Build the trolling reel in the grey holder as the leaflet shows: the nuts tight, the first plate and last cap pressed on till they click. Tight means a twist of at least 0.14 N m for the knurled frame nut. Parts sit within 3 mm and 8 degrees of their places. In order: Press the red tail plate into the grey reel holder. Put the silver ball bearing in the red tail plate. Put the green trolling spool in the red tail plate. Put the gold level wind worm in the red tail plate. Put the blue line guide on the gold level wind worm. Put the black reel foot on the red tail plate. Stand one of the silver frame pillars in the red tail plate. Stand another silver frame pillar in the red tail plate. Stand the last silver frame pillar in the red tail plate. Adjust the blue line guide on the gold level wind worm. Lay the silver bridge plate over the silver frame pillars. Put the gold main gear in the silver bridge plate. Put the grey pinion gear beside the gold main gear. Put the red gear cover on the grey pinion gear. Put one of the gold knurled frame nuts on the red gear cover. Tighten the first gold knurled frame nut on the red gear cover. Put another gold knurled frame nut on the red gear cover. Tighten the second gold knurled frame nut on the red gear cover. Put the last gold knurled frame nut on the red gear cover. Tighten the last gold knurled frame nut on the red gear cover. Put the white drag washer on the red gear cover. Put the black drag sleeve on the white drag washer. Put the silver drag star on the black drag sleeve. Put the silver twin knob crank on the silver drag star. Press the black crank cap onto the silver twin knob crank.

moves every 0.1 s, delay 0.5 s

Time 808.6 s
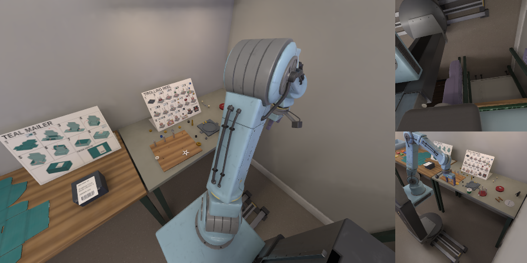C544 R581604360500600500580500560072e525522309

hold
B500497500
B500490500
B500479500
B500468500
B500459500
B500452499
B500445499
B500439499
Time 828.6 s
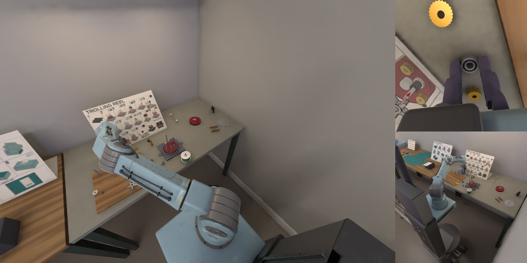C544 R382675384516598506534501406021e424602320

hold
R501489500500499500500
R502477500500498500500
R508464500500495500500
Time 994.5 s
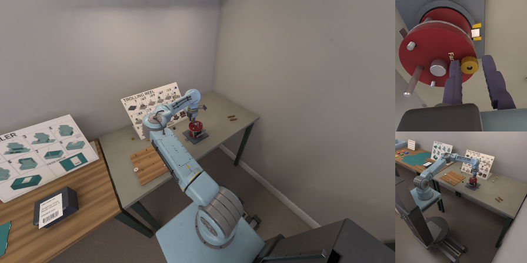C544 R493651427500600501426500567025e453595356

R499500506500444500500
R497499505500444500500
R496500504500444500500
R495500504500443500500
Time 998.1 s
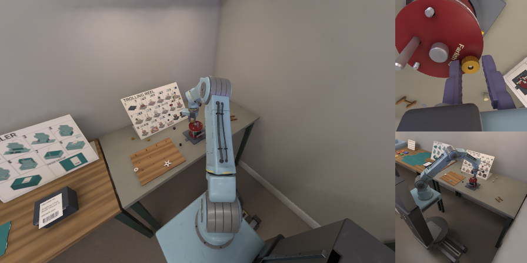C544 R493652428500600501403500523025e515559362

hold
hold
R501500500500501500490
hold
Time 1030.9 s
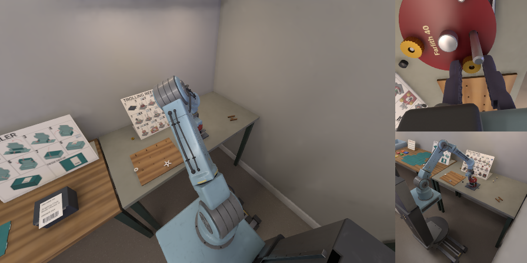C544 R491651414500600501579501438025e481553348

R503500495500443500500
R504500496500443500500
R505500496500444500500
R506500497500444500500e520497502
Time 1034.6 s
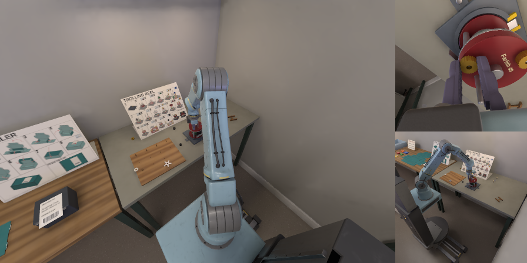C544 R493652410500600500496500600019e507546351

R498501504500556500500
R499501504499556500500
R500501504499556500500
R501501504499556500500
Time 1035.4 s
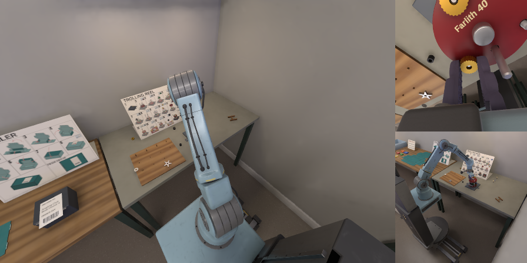C544 R491652413500600501600500492019e487550348

R504501501500556500500
R505501500500556500500
R505501500500556500500
R504501499499556500500
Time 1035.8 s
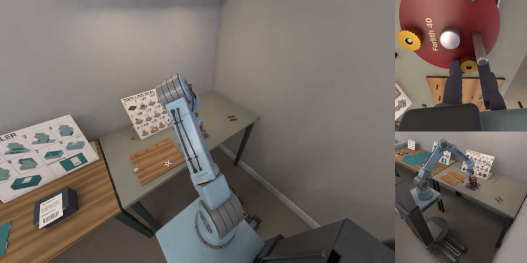C544 R492651414500600501561500420019e477555348

R504501498499556500500
R503501497500555500500
R503501496500557500500
R502501496500557500500e477525499
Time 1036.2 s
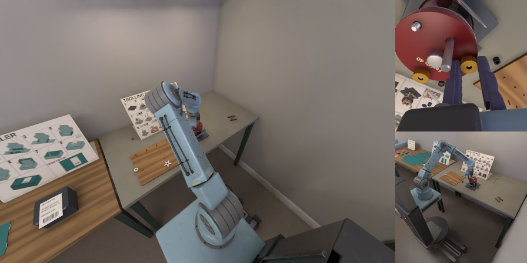C544 R494651415500600501481501402019e468561348

R501501496500556500500e477527498
R500501496500556500500
R499501496500557500500
R499501496500555500500
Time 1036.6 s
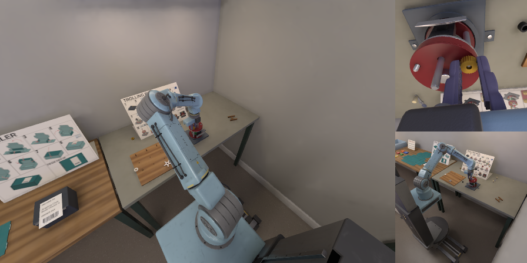C544 R495651413500600501414501449019e459569347

R498501497500551500500
R498501498500543500500
R498501499500528500500
R499500500500512500500
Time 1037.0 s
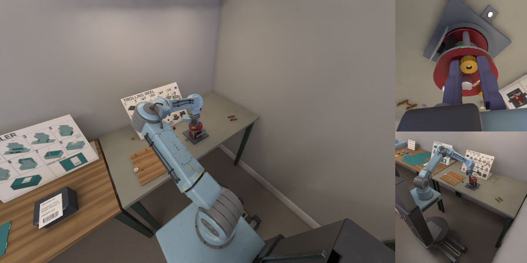C544 R495651411500600501405500531019e450580346

hold
R500500500500500500500
hold
R500500500500499500510
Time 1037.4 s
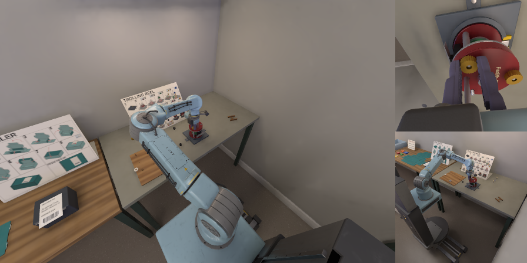C544 R494651410500600501440499580019e445589346

R500500500500499500506
hold
hold
R501501501500492500500
R503501500500478500500
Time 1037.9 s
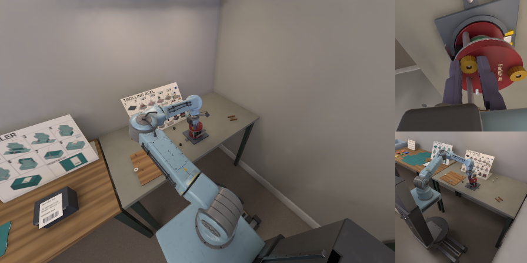C544 R494651410500600501443499582019e445589346

R504500501500463500500
R505500503500450500500
R503500506500443500500
R501500507500442500500
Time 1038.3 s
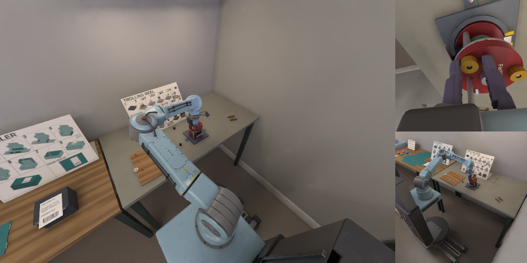C544 R494651410500600501442500581025e445588346

R500499506500443500500e519478503
R499499506500442500500
R497500505500441500500
R496500505500441500500
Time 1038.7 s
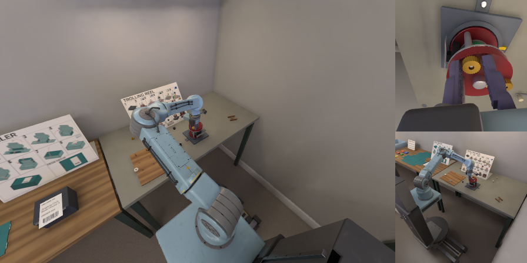C544 R496651411500600501406500533025e451578347

R495500504500441500500
R494500503500441500500
R494499501500442500500
R494499500500442500500
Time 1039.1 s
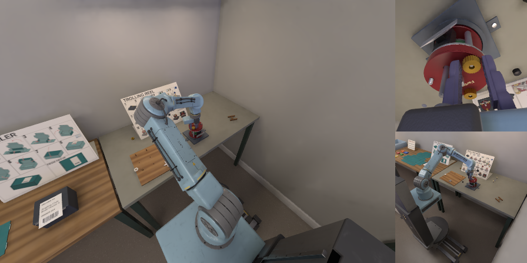C544 R496651414500600501414501450025e460568348

R494500499500441500500
R494500498500441500500
R495500496499441500500
R496500495500442500500
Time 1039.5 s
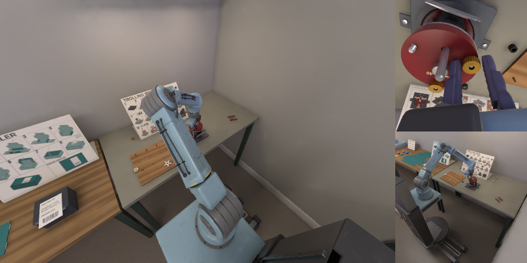C544 R494651415500600501484501401025e469560348

R497500494500442500500
R498500493500441500500e518490500
R499500494500442500500
R501500494500443500500
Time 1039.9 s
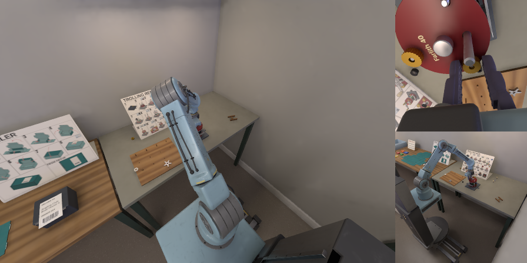C544 R491651415500600501566500425025e479554349

R503500494500442500500
R504500495500441500500
R504500496500441500500
R506499497500442500500
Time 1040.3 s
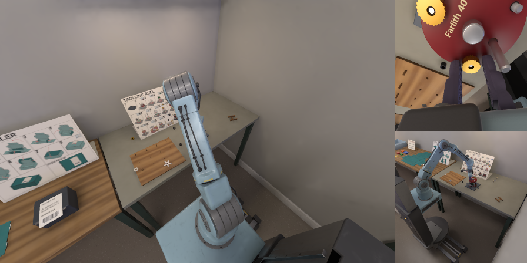C544 R490652412500600500600500502025e488550349

R506500498500441500500
R506500499500443501500
R506500501500441501500
R506500502500442500500
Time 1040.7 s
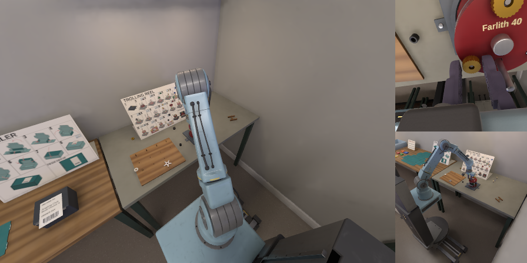C544 R491652410500600500562500578025e498547349

R505501503500442500500
R505500504500442500500
R504499505500447500500
R501500505500456500500
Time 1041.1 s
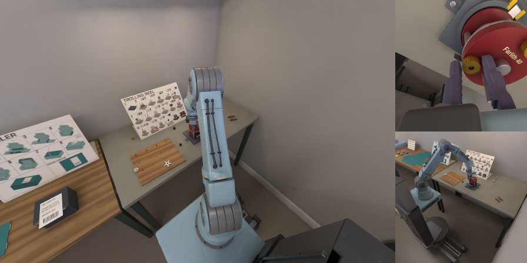C544 R493652409500600500480500598025e509546351

R499501504500471501500
R500500502500487501500
R500500500
hold
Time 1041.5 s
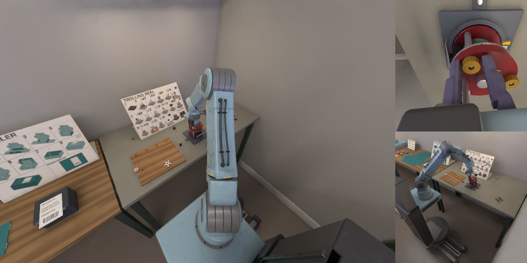C544 R496652411501600500412500548025e518548353

hold
R500500500500500500489
hold
hold
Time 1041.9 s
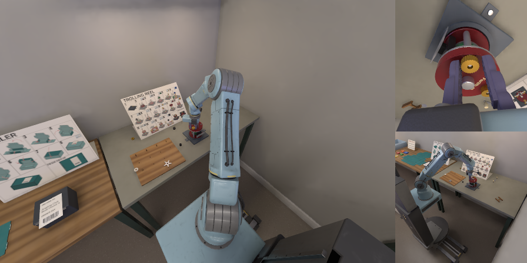C544 R496652412500600501401500514025e522550354

hold
hold
hold
R501500500500501500490
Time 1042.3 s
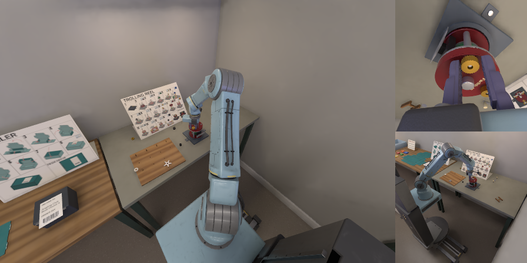C544 R495652412500600501401500514020e522550354

hold
hold
hold
R500500499500507500500
R499500498500521500500
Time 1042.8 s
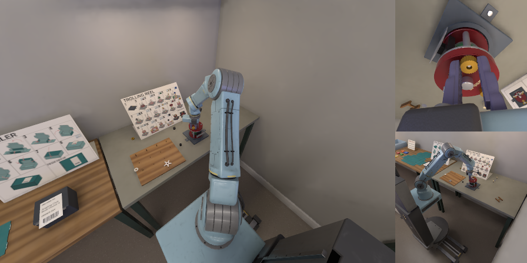C544 R495652412500600501401500514020e521550354

R498500497500536500500
R498500497500548500500e479495495
R497500497499555500500
R496500497500556500500
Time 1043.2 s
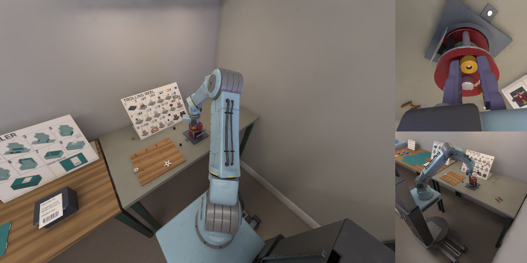C544 R495652412500600501401500515019e521549354

R495500498500556499500
R495500499500556499500
R495500500500555500500
R495500501500556500500
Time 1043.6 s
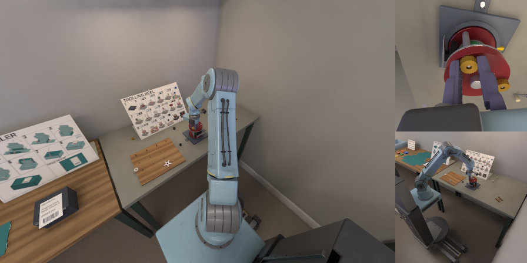C544 R495652411500600501426500568019e513547352

R495500502500557500500
R496500503500556500500
R497500504499556500500
R497500504499557500500
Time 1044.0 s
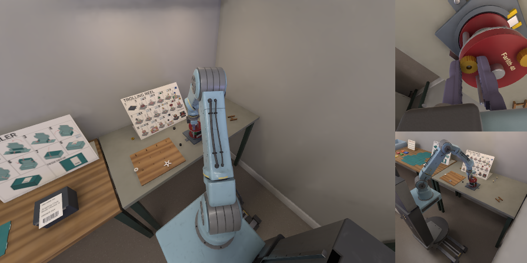C544 R493652410500600501500499600019e504546350

R498500505500556500500
R499500505500556500500e474508498
R501500505500556500500
R502500505500557500500
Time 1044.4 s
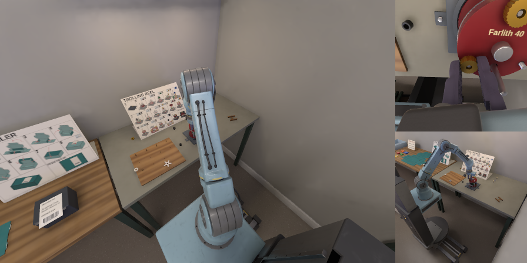C544 R491652411500600501575499566019e495548349

R502500504500556500500
R503500503500556500500
R504500503500556500500
R505500502500556500500
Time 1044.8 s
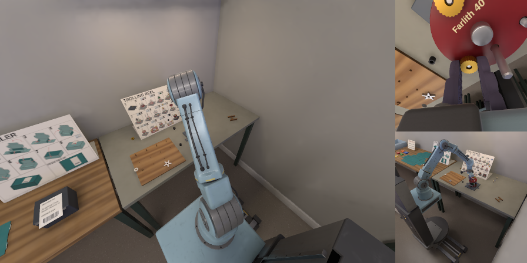C544 R491652413500600501599500487019e484551348

R505500501500557500500
R505500500500556500500
R505500499500556500500
R504500498500557500500e476520498
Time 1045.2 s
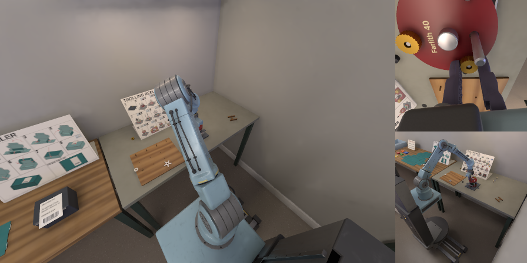C544 R492652414500600501556500417019e475556348

R504500497500556500500e476522498
R503500496500557500500
R502500496499556500500
R502500495499557500500
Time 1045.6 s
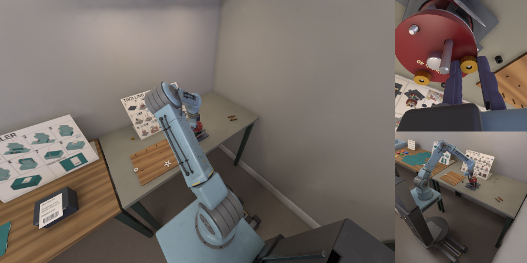C544 R494652415500600501475501403019e466562348

R501500495500557500500
R500500495500556499500
R499500496500551499500
R499500497500543500500
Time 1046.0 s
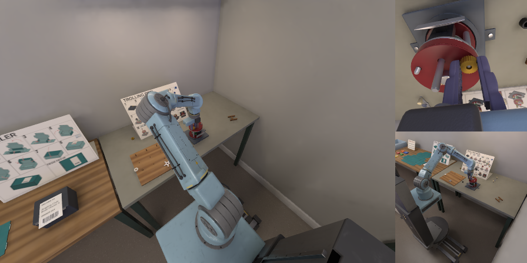C544 R495651413500600501411501454019e457571347

R499500498500529500500
R500500499500514500500
hold
hold
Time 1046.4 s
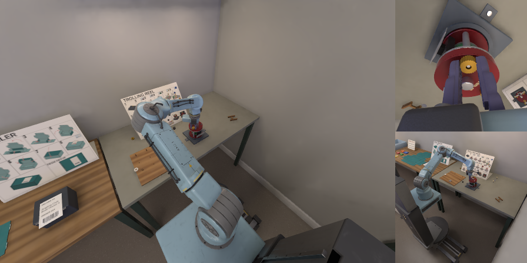C544 R495651411500600500406500535018e449581346

hold
hold
hold
R501500500
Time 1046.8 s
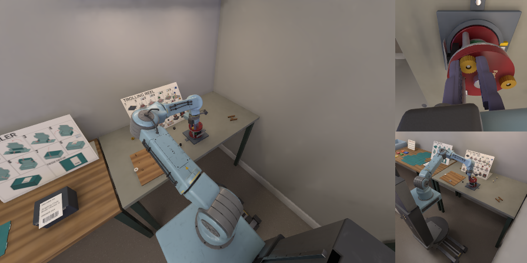C544 R495651411500600500423500564018e447585346

hold
hold
R501500500500501500510
R501500500500501500507
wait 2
R501501500500493500500
R503501500500480500500
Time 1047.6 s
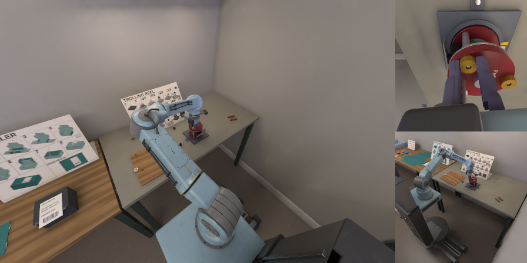C544 R495651411500600500424500565020e447585346

R504500501500467500500
R503499504500456500500
R501499505500455500500e513482502
R499499504500460500500
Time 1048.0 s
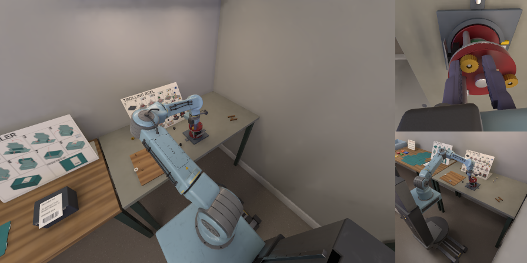C544 R495652411500600500422500562025e447584346

R498500502500474500500
R499500502500488500500
R500500501
hold
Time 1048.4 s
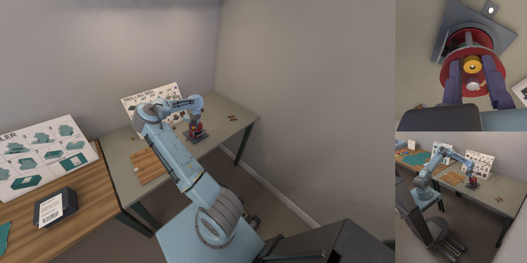C544 R496652412500600500400500509025e453577347

hold
R500500500500500500489
hold
hold
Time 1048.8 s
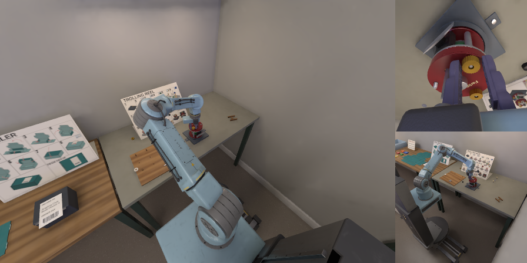C544 R496652413501600500401501484025e455574347

hold
hold
R502500500500501500492
hold
R503500500500500499492
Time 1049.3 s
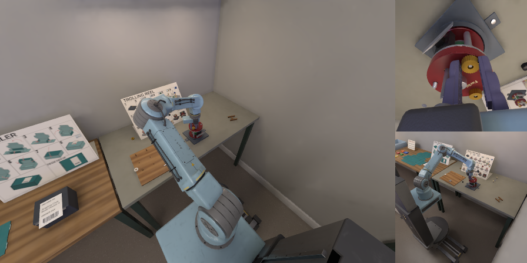C544 R496652413500600500401500484019e455574347

R502500500500505499500
R502500499500514499500
R501500498501524500500
R501500497501533500500
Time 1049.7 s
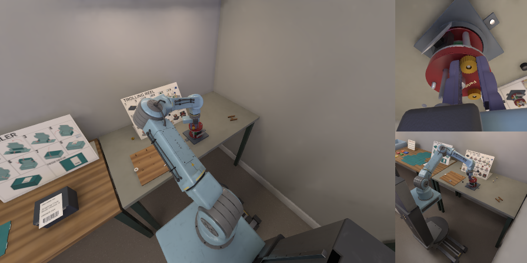C544 R495652413500600500401500485018e455574347

R501500497500534500500
R501500498500530500500
R501500499500521499500
hold
